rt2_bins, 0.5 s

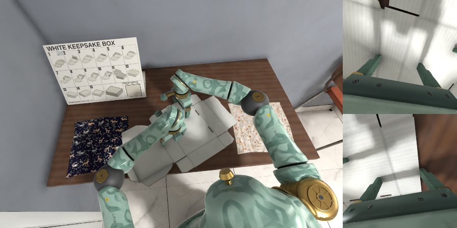R 667 -152 14, -4 0 -100, 100 7 -4, 99. L 541 -38 15, 2 0 -100, 8 -100 0, 96. Base. Camera 270 90 764, 45 -21 -87, -46 -89 -2

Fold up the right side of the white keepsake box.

0 128 128 129 128 129 128 38 128 128 128 128 128 128 33 128 128 128
